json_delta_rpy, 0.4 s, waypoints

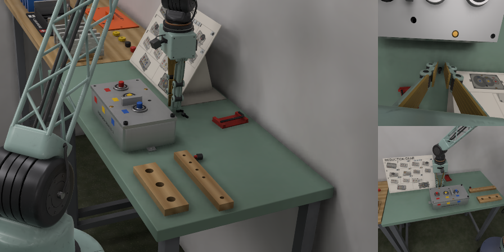R 591 -564 42, 0 0 -100, 100 -8 0, 21. Base. Camera -1005 161 869, 80 -39 -46, -41 -91 5

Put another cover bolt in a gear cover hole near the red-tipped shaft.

{"arm": {"position": {"x": -1.1, "y": 0.7, "z": -17.4}, "rotation": {"roll": -0.1, "pitch": -0.1, "yaw": 0.0}}}
